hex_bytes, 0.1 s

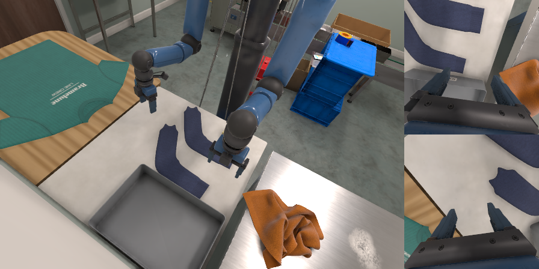R -167 695 663, 1 100 -3, 66 -2 -75, 71. L 146 613 331, 0 100 0, 86 0 -50, 94. Base. Camera 800, 9 80 59, 99 -11 0

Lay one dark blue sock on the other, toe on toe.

87F89F80A7EC7E19735D0800800800800800800000800800800
